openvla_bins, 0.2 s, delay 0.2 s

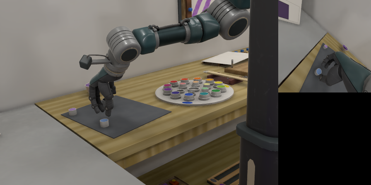R -102 50 898, 7 95 31, -63 -20 75, 27, tips 15 26 125, 24 68 125, 6 68 126, -10 40 66, -22 39 59. Base. Camera 372, -7 -95 -31

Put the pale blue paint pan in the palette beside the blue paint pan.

128 129 128 128 128 128 71 128 128 128 128 128 128 128 128 128 128 128 128 128 128 128 128 128 128
